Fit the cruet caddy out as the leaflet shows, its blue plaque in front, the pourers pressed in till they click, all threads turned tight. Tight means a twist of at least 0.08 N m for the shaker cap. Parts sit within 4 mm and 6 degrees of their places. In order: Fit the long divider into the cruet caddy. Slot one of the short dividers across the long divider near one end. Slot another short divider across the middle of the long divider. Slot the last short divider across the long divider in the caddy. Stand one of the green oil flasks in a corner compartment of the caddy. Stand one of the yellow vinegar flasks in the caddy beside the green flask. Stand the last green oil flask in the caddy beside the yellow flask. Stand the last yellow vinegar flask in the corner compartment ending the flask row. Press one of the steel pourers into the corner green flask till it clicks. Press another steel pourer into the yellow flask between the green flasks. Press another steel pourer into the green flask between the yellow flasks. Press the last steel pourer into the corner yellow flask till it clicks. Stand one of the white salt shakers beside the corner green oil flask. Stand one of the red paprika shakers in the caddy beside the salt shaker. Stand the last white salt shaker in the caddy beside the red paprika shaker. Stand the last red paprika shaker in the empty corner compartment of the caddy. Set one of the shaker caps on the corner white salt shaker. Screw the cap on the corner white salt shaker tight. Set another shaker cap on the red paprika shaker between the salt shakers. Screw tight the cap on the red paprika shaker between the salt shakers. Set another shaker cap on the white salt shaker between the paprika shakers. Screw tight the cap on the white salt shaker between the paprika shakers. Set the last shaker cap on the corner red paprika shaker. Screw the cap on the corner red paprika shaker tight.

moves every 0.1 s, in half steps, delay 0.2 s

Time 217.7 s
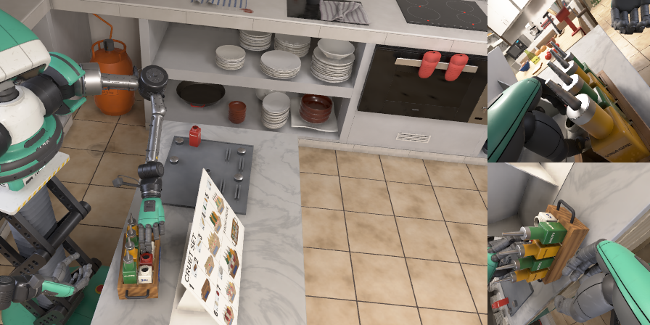C541 R410772446531508595561574474030t515524625i521570625m504569625r488570622l472572609e298725406 L452780474508594467493534594040t515481625i524426626m507425625r490460566l478461559e442712591

L516474607500476502500
L518484611500476502500
L516492613500476502500
L518494613501476502500
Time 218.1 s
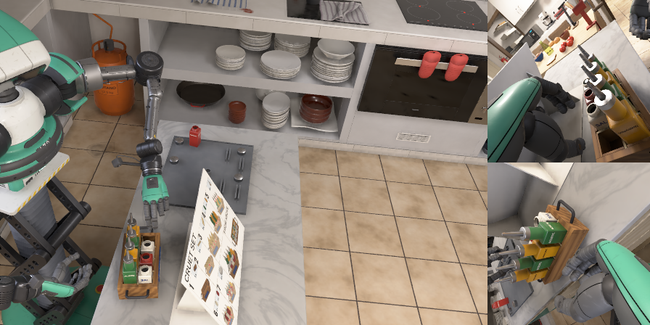C541 R410772446531508595561574474030t515524625i521570625m504569625r488570622l472572609e298725406 L455769489512594468481534592045t515483625i524423626m507423625r490460566l478461559e435708607

L516496613501476502500
L517496611502476500500
L516498613500476500500
L518498613500478502500
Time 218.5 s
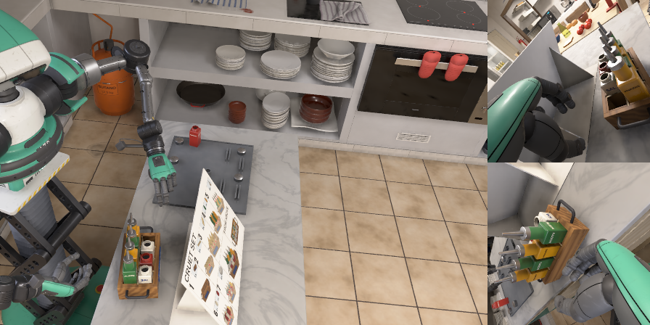C541 R410772446531508595561574474030t515524625i521570625m504569625r488570622l472572609e298725406 L458767511516594470465534587045t515483625i524423626m507422625r490460566l478461559e420707625

L518498613500476502500
L517496611501476502500e400500538
L517498611501476502500e405502529
L518498611500478502500e409500521
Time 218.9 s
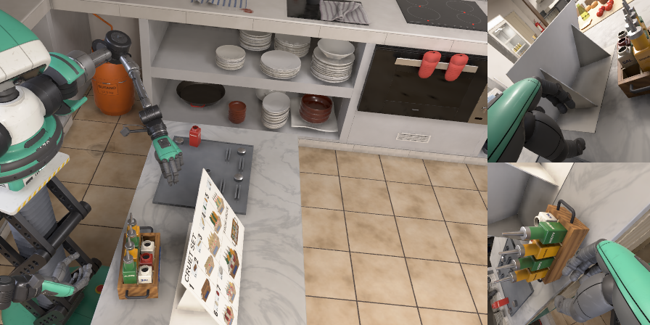C541 R410772446531508595561574474030t515524625i521570625m504569625r488570622l472572609e298725406 L462766534521594472451535580045t515483625i524423626m507422625r490460566l478461559e400706637

L518494611500476500500e415494512
L518496611500476500500e422494508
L517498611500476502500
L518496611500476502500
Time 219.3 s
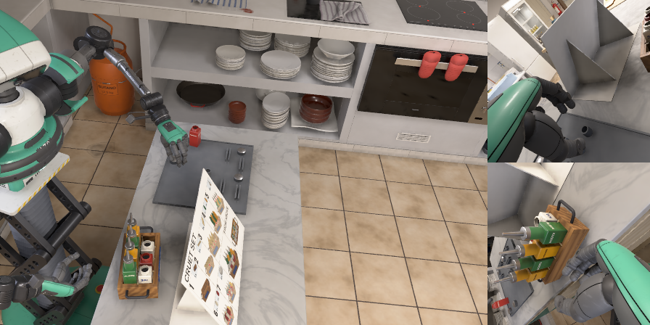C541 R410772446531508595561574474030t515524625i521570625m504569625r488570622l472572609e298725406 L466765557524594476438534571045t515483625i524423626m507422625r490460566l478461559e382706642

L518494611500476502500
L518496611500476500500e450512496
L518496613500476500500
L518496613500476500500
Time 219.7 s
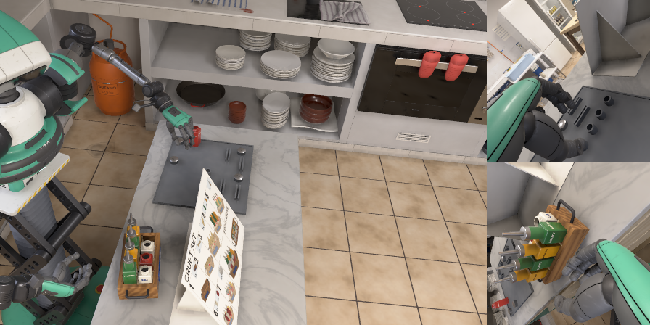C541 R410772446531508595561574474030t515524625i521570625m504569625r488570622l472572609e298725406 L470765579527594480427534559045t515483625i524423626m507422625r490460566l478461559e369705642

L518498613500476502500
L518502611500476502500
L519508609500476500500
L518520603500476500500
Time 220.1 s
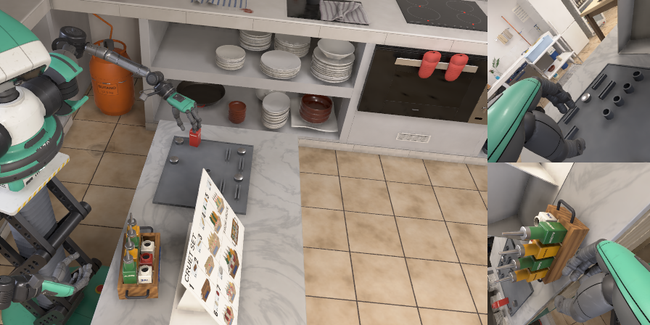C541 R410772446531508595561574474030t515524625i521570625m504569625r488570622l472572609e298725406 L473764602530594484418534546045t515483625i524423626m507422625r490460566l478461559e361708641

L513538581500480500500
L508552553502484500500
L505540524
hold
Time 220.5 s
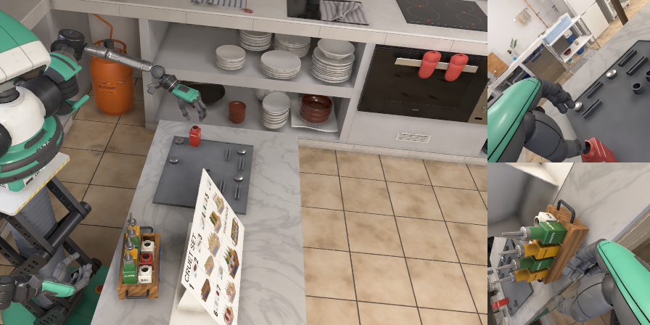C541 R410772446531508595561574474030t515524625i521570625m504569625r488570622l472572609e298725406 L477768622532594488412534533045t515483625i524423626m507422625r490460566l478461559e360711641

L500500500
L498500500500500500500
hold
hold
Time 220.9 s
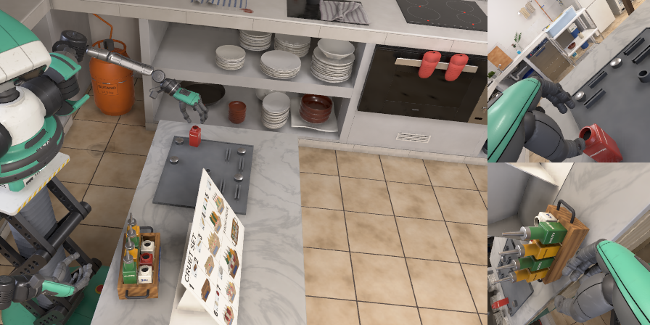C541 R410772446531508595561574474030t515524625i521570625m504569625r488570622l472572609e298725406 L478773625532594490411534529045t515483625i524423626m507422625r490460566l478461559e361711641

L498522501500498500500
L495542503
L495552503500498500500
L500544502
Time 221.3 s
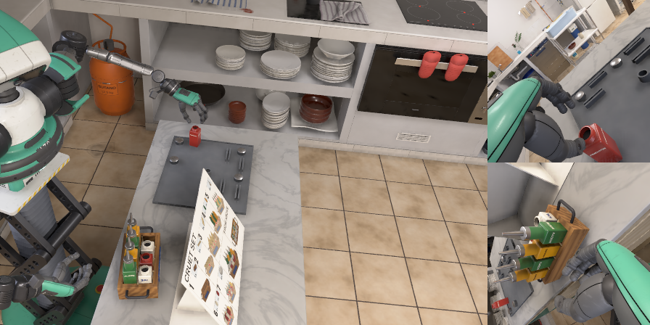C541 R410772446531508595561574474030t515524625i521570625m504569625r488570622l472572609e298725406 L477775625532594490410534529045t515483625i524423626m507422625r490460566l478461559e361712641

L500528500
L500512500
hold
Lt500496500i500503500m500503500
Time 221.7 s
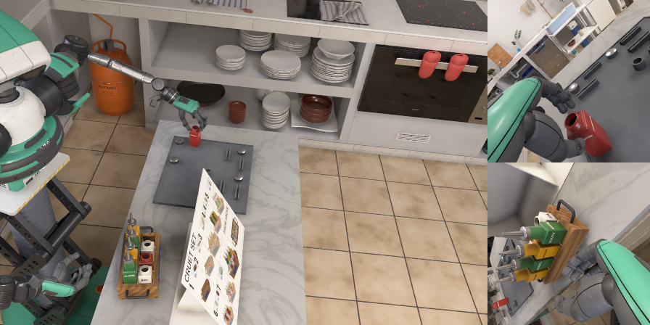C541 R410772446531508595561574474030t515524625i521570625m504569625r488570622l472572609e298725406 L477783626532594490410534528045t515483625i524423626m507422625r490460566l478461559e362716641

Lt500494500i500506500m500505500
Lt500494500
Lt500494500i500506500m500505500
Lt500495500i500506500m500505500
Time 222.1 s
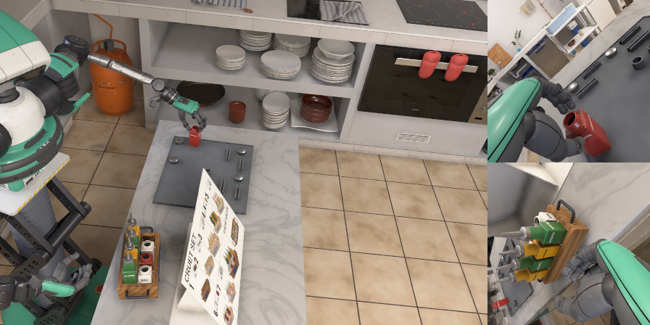C541 R410772446531508595561574474030t515524625i521570625m504569625r488570622l472572609e298725406 L477784626532594490410534528039t515480625i524426626m507425625r490460566l478461559e362716641

Lt500500499i500506500m500505500
Li500501499m500505500
Lt501493499i499503499m500501500
Lt501484497i499506498m500503498r500500498l501500498
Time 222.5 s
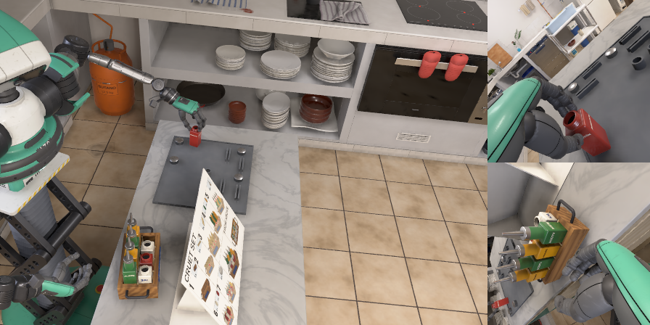C541 R410772446531508595561574474030t515524625i521570625m504569625r488570622l472572609e298725406 L477784626532594490410534528031t515477625i524431626m507431625r490460566l478461559e362716641

Lt502477495i499510498m499506497r500500497
Lt502477494i499512497m499509496l501500497
Lm499510496r500500497
Lt502479494m500511496r500500497l501500498
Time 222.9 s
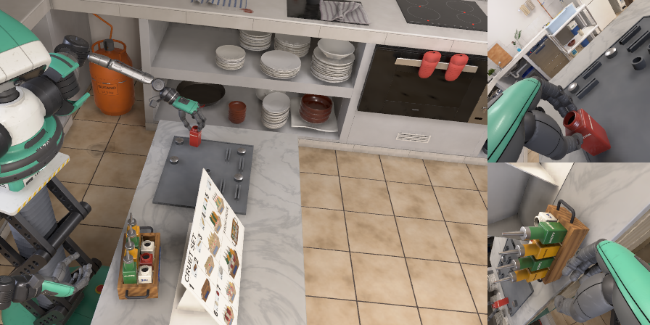C541 R410772446531508595561574474030t515524625i521570625m504569625r488570622l472572609e298725406 L477784626532594490410534528029t515475624i524431625m507430625r490460564l479461558e362716641

Lr500500497l500500498
Lr500500497l500500498
hold
L499484494500502500500r500499497l500499498
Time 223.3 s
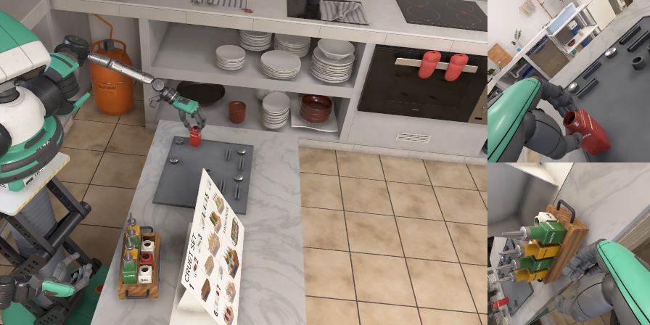C541 R410772446531508595561574474030t515524625i521570625m504569625r488570622l472572609e298725406 L477784626532594490410534528028t515475624i524432626m507430625r490460561l479461555e362716641

L496456483500508500500
L492438457500514500500
L487442425500520500500r500499498l500499498
L483458399500524500500e498482501
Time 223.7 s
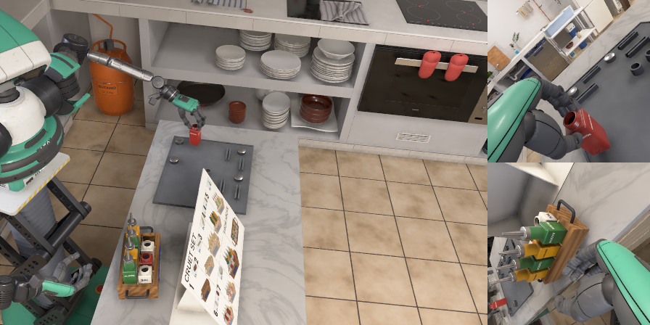C541 R410772446531508595561574474030t515524625i521570625m504569625r488570622l472572609e298725406 L476779624532594489411534531028t515475625i524432626m507430625r490459558l479460553e362714641

L482470389500526500500e505486503
L482478389500526500500r499498499l500499500e514488503
L482482387500526500500
L482484387498526500500
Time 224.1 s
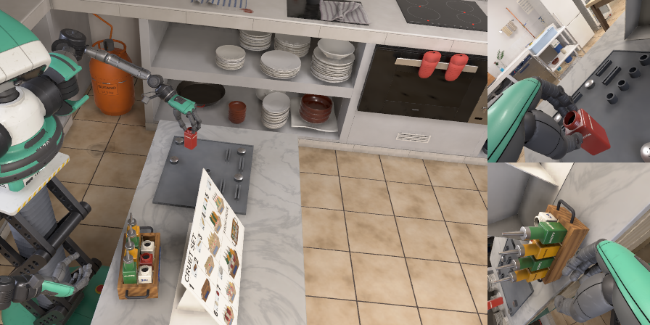C541 R410772446531508595561574474030t515524625i521570625m504569625r488570622l472572609e298725406 L473771604530594485417534545028t515475625i524432626m507430625r490458556l478459551e361710641

L482486387498526500500
L482486389500526500500
L482484387500526500500
L482484387500524500500e557496501
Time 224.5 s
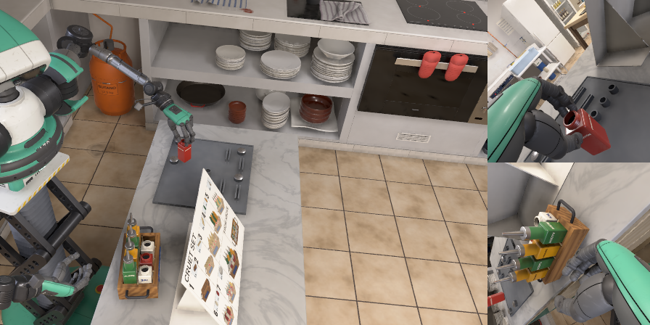C541 R410772446531508595561574474030t515524625i521570625m504569625r488570622l472572609e298725406 L469768581527594480427534559028t515475625i524432626m507430625r490457556l478458551e367707642

L482484387499524498500e560504498
L480484388500526498500e569506494
L480484388500526500500e578506490
L482484387500526500500
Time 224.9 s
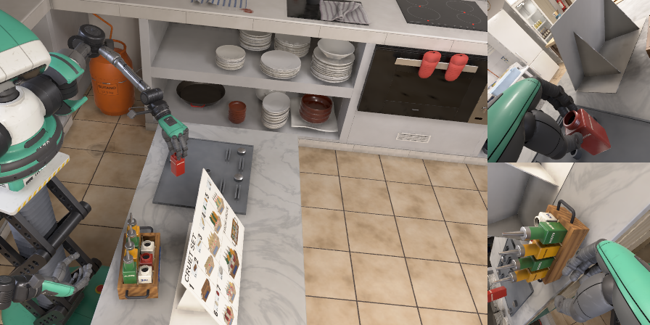C541 R410772446531508595561574474030t515524625i521570625m504569625r488570622l472572609e298725406 L465765558524594475439534571028t515475625i524432626m507430625r490457556l478458551e378705642

L482486387498524500500
L482484387498526500500
L482484387500526500500
L482484387500526498500
